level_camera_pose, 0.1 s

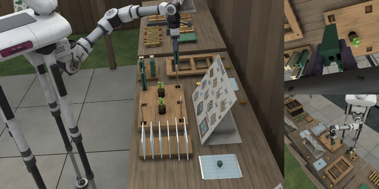R 101 751 1533, 1 100 0, -3 0 -100, 28. Base. Camera 1058, -6 56 82, 99 11 0
R525688633501600500497500400028 B500500500

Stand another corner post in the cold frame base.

R525689633501600500497500400000
